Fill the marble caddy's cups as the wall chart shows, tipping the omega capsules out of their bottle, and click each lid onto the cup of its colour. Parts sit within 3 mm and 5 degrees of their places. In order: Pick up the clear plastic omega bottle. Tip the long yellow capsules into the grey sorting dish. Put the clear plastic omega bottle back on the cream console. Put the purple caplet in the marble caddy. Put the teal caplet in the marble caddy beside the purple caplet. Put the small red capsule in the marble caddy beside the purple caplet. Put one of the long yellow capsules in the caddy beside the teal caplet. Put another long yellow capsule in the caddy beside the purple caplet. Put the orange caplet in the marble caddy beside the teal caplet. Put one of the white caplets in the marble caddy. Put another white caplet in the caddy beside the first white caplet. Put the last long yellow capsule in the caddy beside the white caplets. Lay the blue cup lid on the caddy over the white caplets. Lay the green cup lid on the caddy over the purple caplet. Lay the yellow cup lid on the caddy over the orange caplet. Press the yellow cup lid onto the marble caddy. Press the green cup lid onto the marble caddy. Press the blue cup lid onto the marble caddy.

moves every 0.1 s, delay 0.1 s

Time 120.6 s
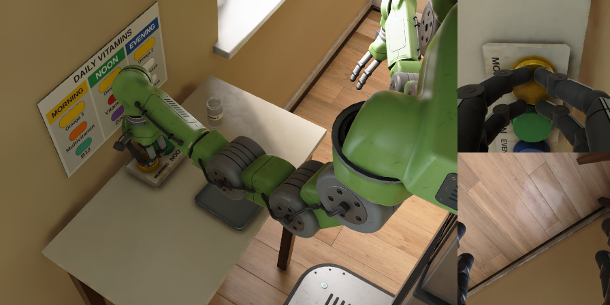C553 R613787545500600500407500462126t518426647i518574647m482574647r482426647e607726468 L449770457499600500416499555000t518507647i518491647m482487646r482509647e506710404

Lm500504500
Lm500506500
Lm500506500
Lt500496498i500507497m500504498r500495498
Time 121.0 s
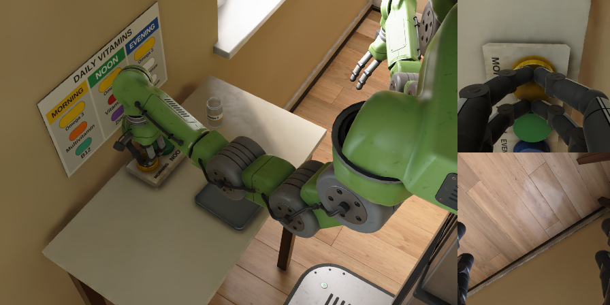C553 R613787545500600500407500462126t518426647i518574647m482574647r482426647e607726468 L449770457499600500416499555000t518506647i518493648m482491647r482505647e506710404

Lt500495498i500508497m500505497r500494497
hold
Lt500495498i500508497r500494498
L501501498
L502503496500500499500i500507497
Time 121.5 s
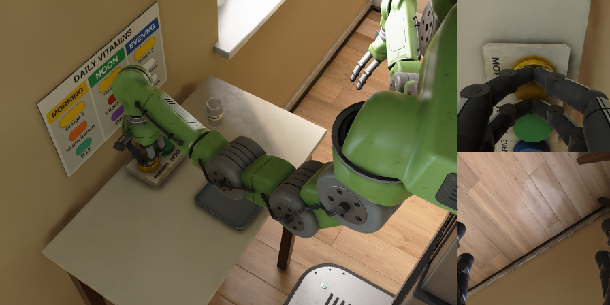C553 R613787545500600500407500462126t518426647i518574647m482574647r482426647e607726468 L449770457499600500416499555000t518506647i518494648m482492647r482504647e506710404

L502504496
L501505497
L501507498t500489495i500515493m500513494r500487493
L501509498t500480489i500527483m500526485r500474484
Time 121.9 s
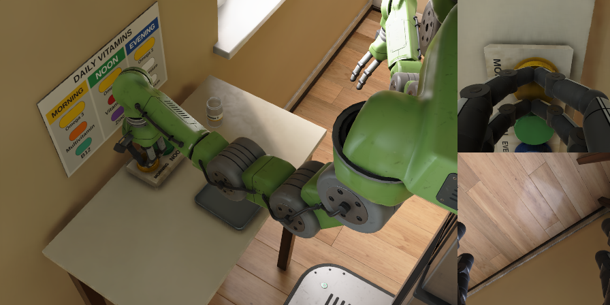C553 R614786545500600500407500462126t518426647i518574647m482574647r482426647e607726468 L449771456500600500416500555000t518506647i518494647m482492647r482504646e506710404

L501511498t500473483i500537474m500535476r500466475
L501513498
L501515498i500536475
L501517498t500475485m500534478r500467477
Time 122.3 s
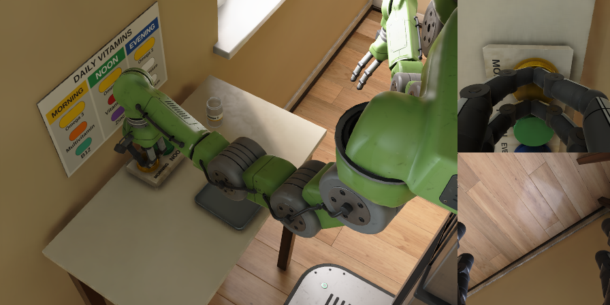C553 R614786545500600500407500462126t518426647i518574647m482574647r482426647e607726468 L449772456499600500416499555000t518504646i518495646m482493646r482502645e506710404

L501519497
L501522497i500536476
L501524497
L497502501500500500500
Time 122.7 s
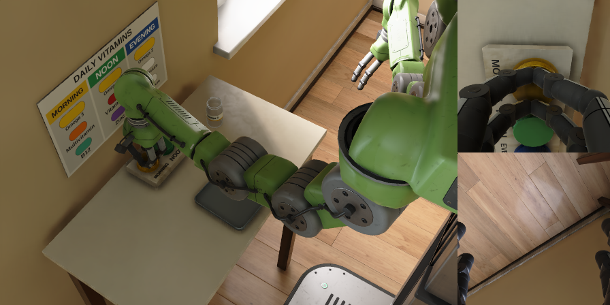C553 R614786544500600500407500462126t518426647i518574647m482574647r482426647e607726468 L449772457498600501416498555000t518504646i518494646m482493645r482502645e506710404

hold
L497503501
R500499499
hold
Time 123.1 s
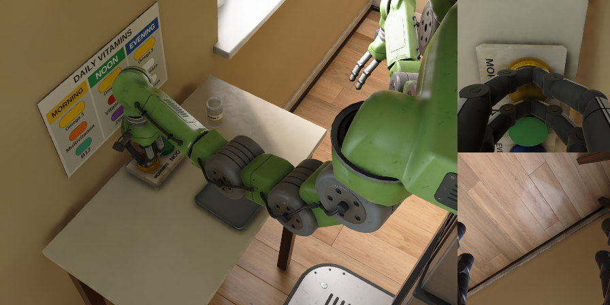C553 R613787545500600500407500462126t518426647i518574647m482574647r482426647e607726468 L448772457498600500416498555000t518504646i518495646m482493646r482502645e506710405

hold
L502497500500500499500
L505491503
L511488514
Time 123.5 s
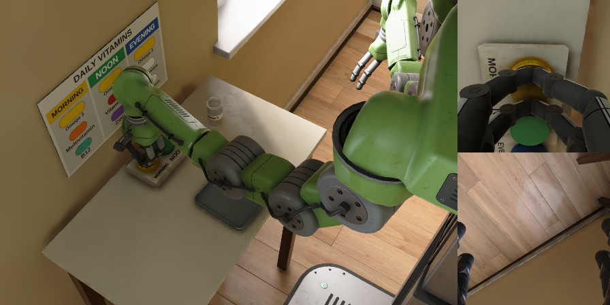C553 R613787545500600500407500462126t518426647i518574647m482574647r482426647e607726468 L449770458499600500416499555000t518504646i518495646m482493646r482502645e506710405

L517491523
L520499528
L519505526
L512506516
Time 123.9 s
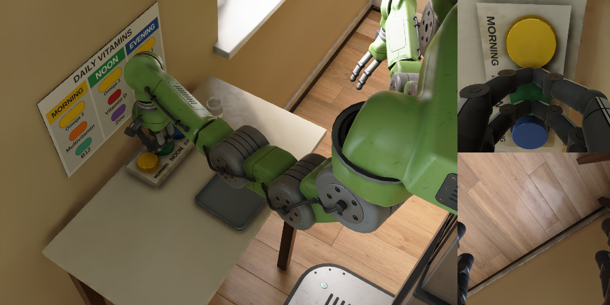C553 R613787545500600500407500462126t518426647i518574647m482574647r482426647e607726468 L456770469499600500416499555000t518504646i518495646m482493646r482502645e508707411

hold
Lt500481489i500529483m500526485r500475484
Lt500488493i500519489m500517491r500484490
Lt500496497i500509496m500506497r500494497
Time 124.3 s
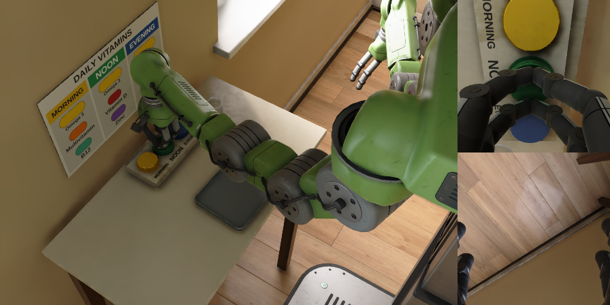C553 R613787545500600500407500462126t518426647i518574647m482574647r482426647e607726468 L457770470499600500416499555000t518504646i518494647m482493646r482503646e509707412

Lt500499499i500504498m500501499r500499499
L502500498
L503501497500500499500t500498498
L504502496i500504498
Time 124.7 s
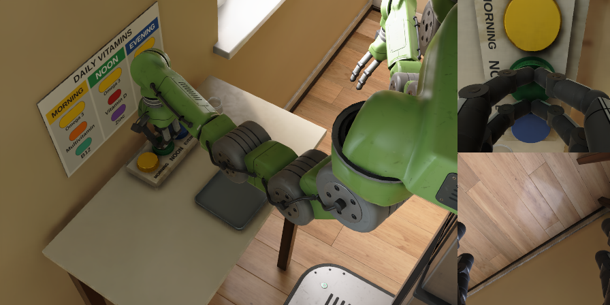C553 R613787545500600500407500462126t518426647i518574647m482574647r482426647e607726468 L458771470499600500416499555000t518506646i518494647m482491646r482504646e509707412

L503503496
L502505497
L501505498
L501508498i500503499
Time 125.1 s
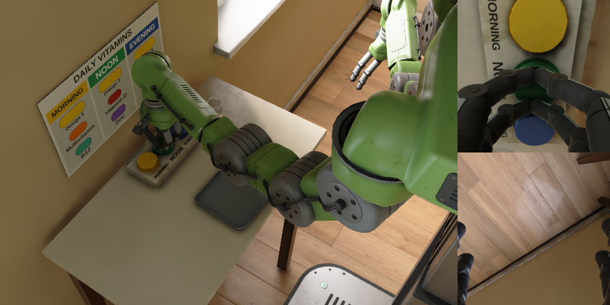C553 R613787545500600500407500462126t518426647i518574647m482574647r482426647e607726468 L458771470499600500416499555000t518507646i518494646m482491646r482504646e509708411

L501510499t500487494i500517491m500517492r500484491
L501512498t500478488i500529481m500529482r500472481
L501514498t500475485i500534477m500533478r500468477
L501515498t500476486m500533479
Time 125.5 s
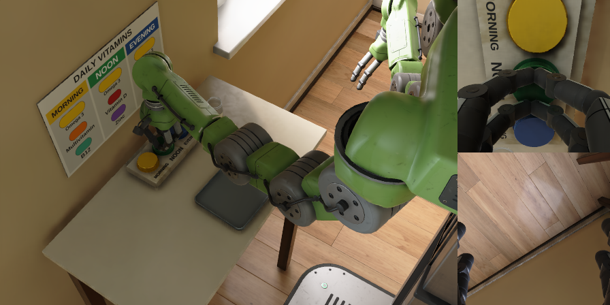C553 R614787545500600500407500462126t518426647i518574647m482574647r482426647e607726468 L458772470499600501416498555000t518505645i518495645m482493644r482503644e509708411

L502517497i500534478r500469479
L502520497
L502522497t500476487r500468479
L502525497i500535478m500533480
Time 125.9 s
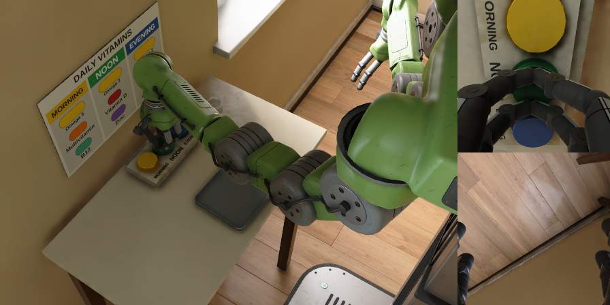C553 R614786544500600500407500462126t518426647i518574647m482574647r482426647e607726468 L458772470498600501416497555000t518504645i518495645m482493644r482502644e509708412

L502527497
L497503501500500499500
Lt500476486
Lr500468478
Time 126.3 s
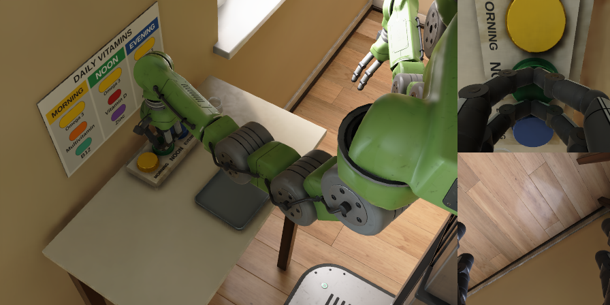C553 R613787545500600500407500462126t518426647i518574647m482574647r482426647e607726468 L457772471498600501416498554000t518504646i518494646m482493645r482502645e509707412

Li500536476
hold
hold
L502497499t500475485
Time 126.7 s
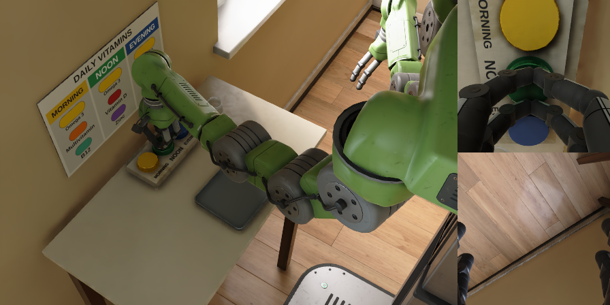C553 R613787545500600500407500462126t518426647i518574647m482574647r482426647e607726468 L457772471498600501416498555000t518504646i518495646m482493645r482502645e509707412

L505492503
L510489514
L517491523
L521499527
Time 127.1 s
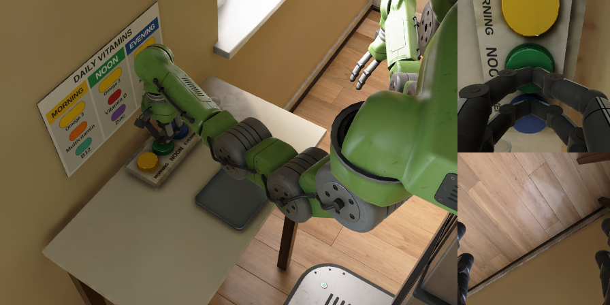C553 R613787545500600500407500462126t518426647i518574647m482574647r482426647e607726468 L461769477498600501416498555000t518504646i518494646m482493645r482502645e510705415

R501500499 L519505526
L512505516
hold
Lt500478487i500533479m500530482r500471481
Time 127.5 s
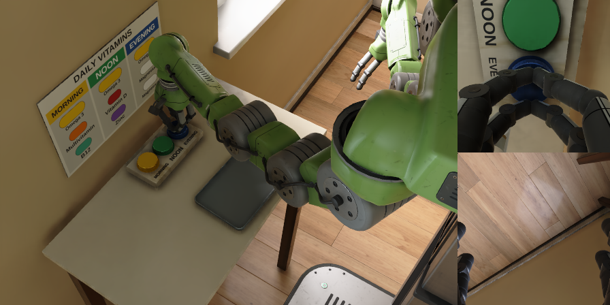C553 R613787545500600500407500462126t518426647i518574647m482574647r482426647e607726468 L466770484498600501416498555000t518504646i518494646m482493645r482502645e511702420

Lt500485492i500524487m500521489r500480488
Lt500492495i500514493m500511494r500489494
Lt500499498i500504498m500501499r500499499
L502500498t500499498r500499499
